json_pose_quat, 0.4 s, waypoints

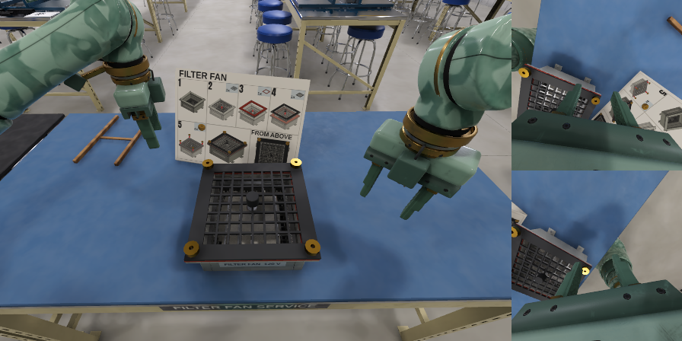R 368 -213 255, 0 -1 -100, -67 -74 1, 55. L 542 219 257, 0 0 -100, 97 22 0, 55. Base. Head 0 46. Camera 148 0 551, 69 0 -72, 0 -100 0
{"right": {"position": [0.368, -0.213, 0.255], "rotation": [0.003, 0.932, -0.361, 0.001], "gripper": 0.055}, "left": {"position": [0.542, 0.219, 0.257], "rotation": [0.002, -0.623, -0.782, -0.001], "gripper": 0.055}, "base": [0.000, 0.000, 0.000], "head": [0.001, 0.804]}

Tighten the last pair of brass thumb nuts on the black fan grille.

{"done": true}
